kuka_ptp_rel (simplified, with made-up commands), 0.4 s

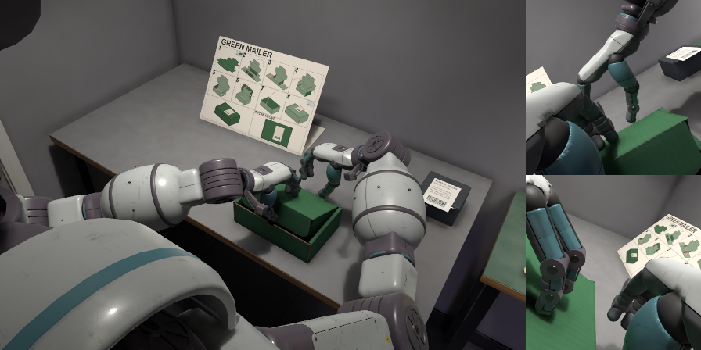R joints 54 16 -39 65 80 -67 -50, 774 22 104, -6 26 -96, 33 92 23, 49, tips 19 24 153, 30 94 155, 6 94 154. L joints 30 29 -44 116 -1 -68 53, 642 41 121, 30 -10 -95, -95 4 -31, 63, tips 21 -16 153, 30 -98 155, 6 -100 155. Torso joints 562. Base. Camera -34 -365 900, 62 43 -66, 58 -81 2

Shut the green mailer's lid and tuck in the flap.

R: PTP_REL {A1 0.01, A2 0.02, A3 0.00, A4 0.08, A5 -0.02, A6 0.00, A7 0.05}
R: GRIP(54.2)
R: SET_thumb({thumb_x 1.4, thumb_y -1.1, thumb_z -0.2})
L: PTP_REL {A1 1.69, A2 -0.65, A3 0.40, A4 -1.09, A5 5.28, A6 -3.97, A7 -1.72}
L: GRIP(49.4)
L: SET_thumb({thumb_x 1.3, thumb_y 0.7, thumb_z 0.1})
